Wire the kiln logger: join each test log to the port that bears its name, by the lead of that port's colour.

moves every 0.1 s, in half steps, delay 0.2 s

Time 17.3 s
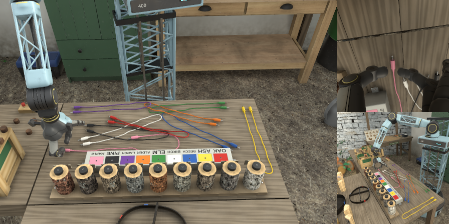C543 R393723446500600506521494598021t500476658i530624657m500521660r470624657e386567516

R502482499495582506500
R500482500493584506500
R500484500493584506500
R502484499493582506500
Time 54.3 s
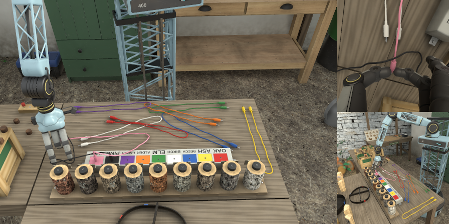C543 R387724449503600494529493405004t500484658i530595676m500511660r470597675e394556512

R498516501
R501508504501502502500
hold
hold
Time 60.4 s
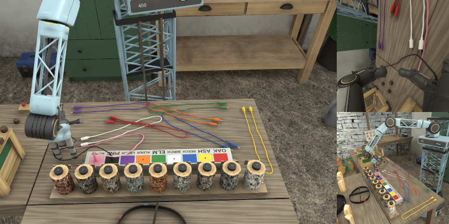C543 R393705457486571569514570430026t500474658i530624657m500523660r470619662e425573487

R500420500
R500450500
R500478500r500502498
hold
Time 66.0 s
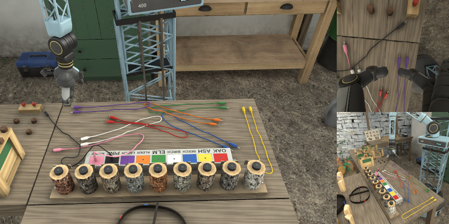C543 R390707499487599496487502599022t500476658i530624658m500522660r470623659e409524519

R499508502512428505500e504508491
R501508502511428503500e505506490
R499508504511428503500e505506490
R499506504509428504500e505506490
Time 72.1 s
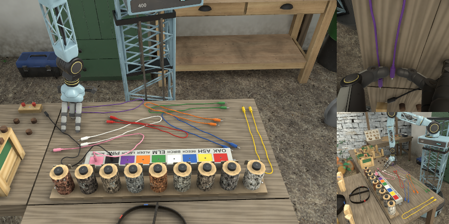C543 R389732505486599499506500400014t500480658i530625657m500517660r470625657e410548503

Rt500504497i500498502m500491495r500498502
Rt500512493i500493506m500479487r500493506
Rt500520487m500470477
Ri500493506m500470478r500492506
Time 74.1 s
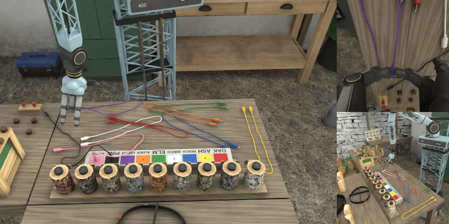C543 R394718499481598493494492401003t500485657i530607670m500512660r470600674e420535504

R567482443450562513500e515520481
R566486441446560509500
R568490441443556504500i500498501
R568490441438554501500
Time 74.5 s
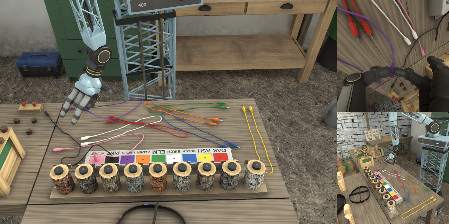C543 R407712487466591477458464417003t500485657i530598675m500512660r470600674e429534499

R566490441435552500500
R568492439434548496500
R568492439431544493500
R568492439429540492500e512602461
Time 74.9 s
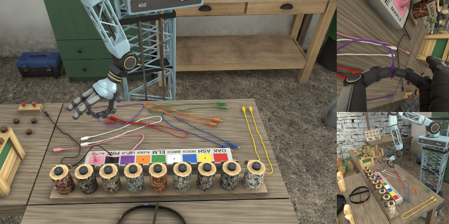C543 R423709473448574457431434470003t500485657i530595676m500512660r470600674e430546493

R568492439426536488500e517610464
R568492439423530487500e523612466
R565492437423526485500e523608470
R565494437422522481500
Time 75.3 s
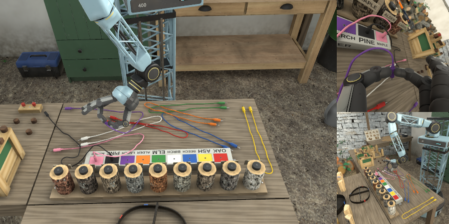C543 R437706459437553443426439526003t500485657i530594676m500512660r470600674e433565485

R567496430424518481500
R573500422428512481500
R565512416444506487500
R544530414465502494500e602536477
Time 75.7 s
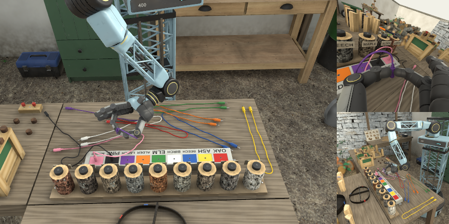C543 R451704445430527433428475565003t500485657i530594676m500512660r470600674e439586480

R520536432482500497500e612502478
R504532457e580496487
R489522482e538498495
hold
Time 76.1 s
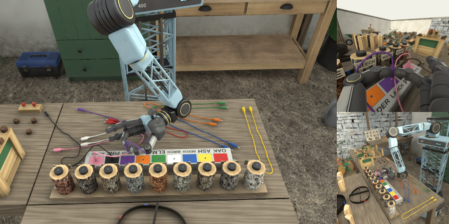C543 R461709429429512430430499571003t500485657i530594676m500512660r470600674e458596475

hold
hold
hold
hold
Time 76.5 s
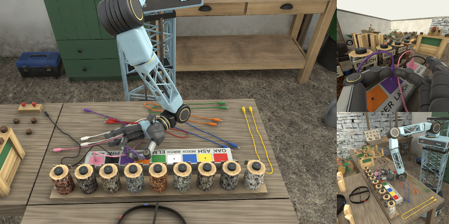C543 R459711426429512430430500571003t500485657i530594676m500512660r470600674e463596475

hold
R500500500498500501500
R501502502497500503500e520506498
R501504502495500504500e536506494
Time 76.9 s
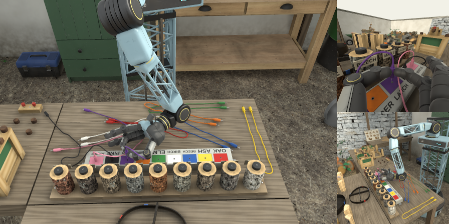C543 R459711426429512430430500571003t500485657i530594676m500512660r470600674e462596475

R502504501495500506500e537508498
R501504502495500504500e535506498
R500506500e533506499
R500510500e523504500
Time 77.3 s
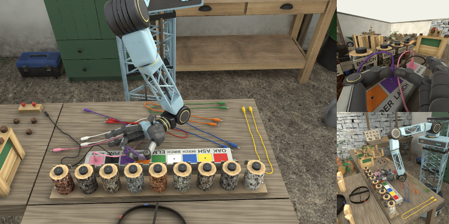C543 R459712427429508430429500571003t500485657i530594676m500512660r470600674e468598474

R499510498e516500499
R495510497e515506500
R498508499e515502500
R502506499e513504500
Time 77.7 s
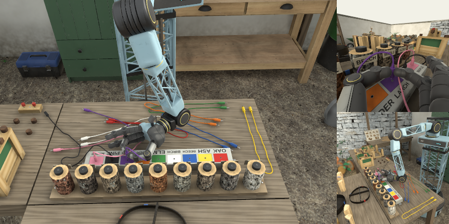C543 R459713427429507429429501571003t500485657i530594676m500512660r470600674e474598474

R502510501e506508500
R500510500e498510501
R500512500
R500512500
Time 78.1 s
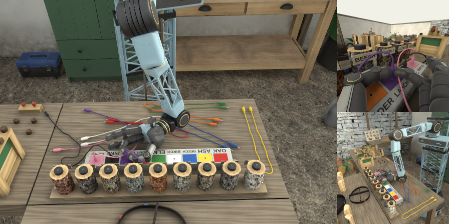C543 R459715426429507430430501571003t500485657i530594676m500512660r470600674e476599474

R502514499
R502518499501500502500
R502520499
R502524501
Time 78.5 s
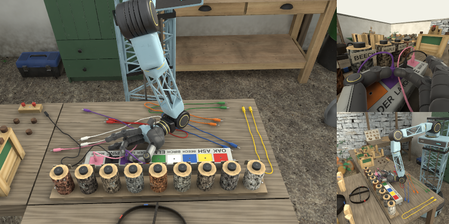C543 R459717426429508430430501571003t500485657i530594676m500512660r470600674e475600474

R500500500499500502500
R502496499498500507500
R502498499
hold
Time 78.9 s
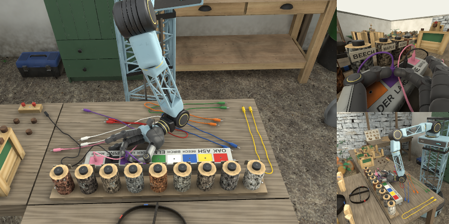C543 R459718426430512430429502571003t500485658i530594676m500512660r470600674e473598474

hold
hold
R502498501496502507500
R502496501
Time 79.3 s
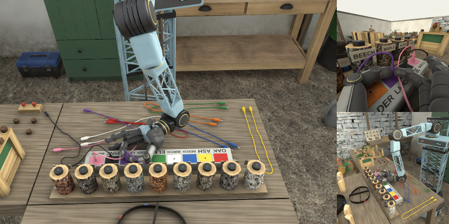C543 R459717426430510429429501571003t500485658i530594676m500512660r470600674e474599474

R502496499496500507500
hold
hold
hold
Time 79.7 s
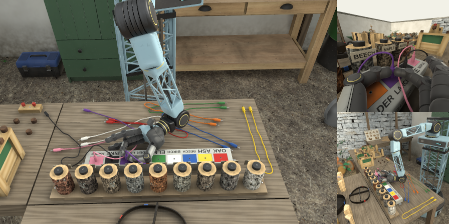C543 R459717426430509429429501571003t500485658i530594676m500512660r470600674e475599474

R502504499
R502510499
hold
R500512500
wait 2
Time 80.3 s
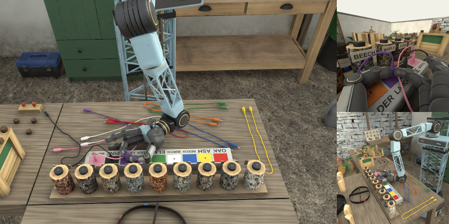C543 R459717426430509429429501570003t500485658i530594676m500512660r470600674e475600474

R502506501m500468476
R502500501t500514490i500508496m500476483r500506496
R502498501t500501497i500517491m500494494r500517489
Rt500492500i500525485m500508499r500518488
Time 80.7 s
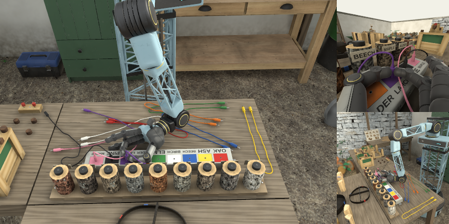C543 R459717426430510429429501570003t500485658i530594676m500512660r470600674e474600474

Rt500491500i500517489m500510500r500515489
R505500503t500491501i500514489m500511501r500510492
R514498513t500493501i500508493m500506501r500507494
R527494528m500501501e542496500
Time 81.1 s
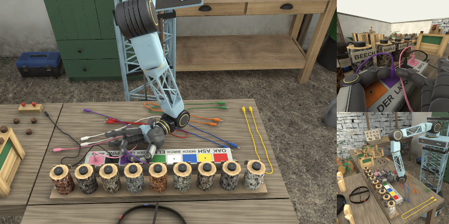C543 R459717427430508429429501571017t500479657i530618663m500519659r470619662e475600474

R539486555501502504500t500500501e561484501
R546476580505500503500t500502500m500499500r500501499e557476502
R516470597523498508500e538450501
R470470605544496514500
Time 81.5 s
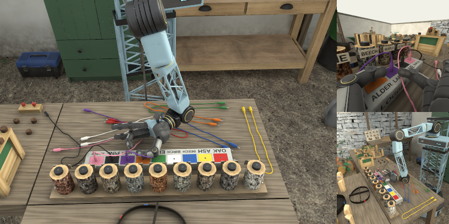C543 R466714435430508429429499570024t500474658i530624657m500522660r470624658e482598474

R440470595562492519500
R428476581573488521500r500502498
R425476570577484521500
R421478565577478521500
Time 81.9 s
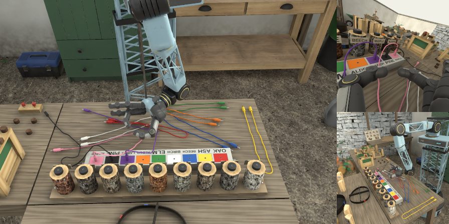C543 R461709454432521430427473563022t500476658i530624657m500521660r470623658e485584475

R420480563576472517500
R418480561575468516500
R418480561573464514500
R422480560570460511500
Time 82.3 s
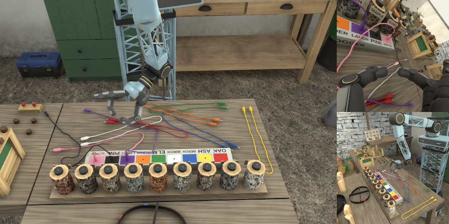C543 R443705469439551440427434517022t500476658i530625657m500521660r470623659e478562478

R422480560569454507500
R420480561566450506500
R419480559561448503500e439416555
R421482556558444500500
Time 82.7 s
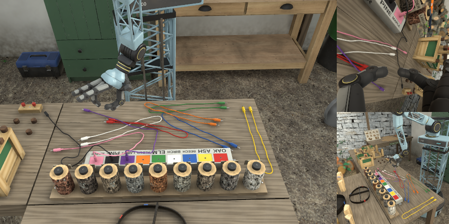C543 R429702481450572452435432466022t500476658i530625657m500521660r470623659e468540486

R423484556555442496500
R424484555550442494500
R431488549541448492500
R436492546533456490500
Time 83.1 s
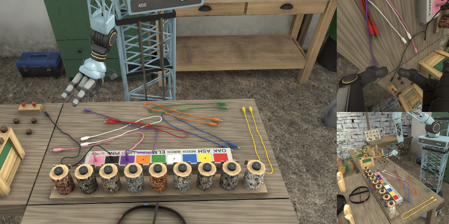C543 R410698496468590472466461414022t500476658i530625657m500521660r470623659e455525497

R441496542528462490500
R439504543522466491500
R434522546518472491500
R443538541512478492500
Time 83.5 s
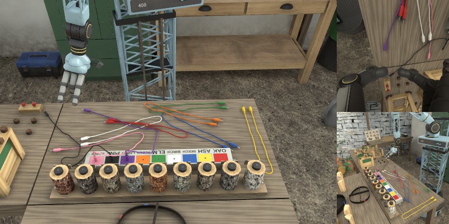C543 R397697506481597486496485401022t500476658i530625657m500521660r470623659e436517508

R467542524
R493532504502498499500
R503516497
hold
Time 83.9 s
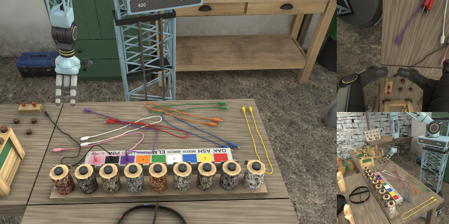C543 R387705513487599492509493401022t500476658i530625657m500521660r470623659e418521515

hold
R502500499
hold
hold
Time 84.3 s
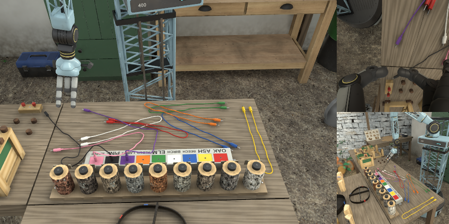C543 R387706513486599492509493401022t500476658i530625657m500521660r470623659e418523513

R508504498
R519510492500502500500
R528520488500510500500
R535530486499520498500
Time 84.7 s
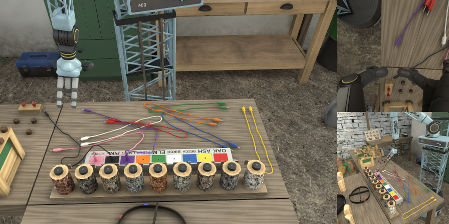C543 R389706513486599492508493401022t500476658i530625657m500521660r470623659e418524512

R535536484499528498500
R532540487500532500500
R530544487500534500500
R526548488500536500500
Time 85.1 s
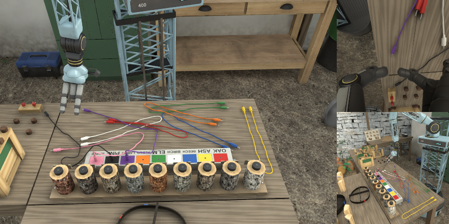C543 R395712510486599493495493400022t500476658i530625657m500521660r470623659e423530505

R519550492500530500500
R515550494500520500500
R511548495500510500500
R506542498
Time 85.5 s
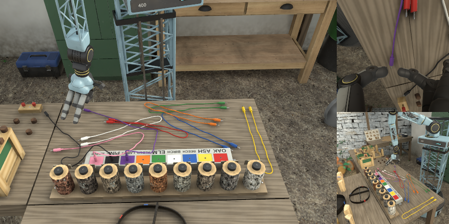C543 R400724508485599498469493405022t500476658i530625657m500521660r470623659e427540497

R502532499
R501520498
R502510499
hold
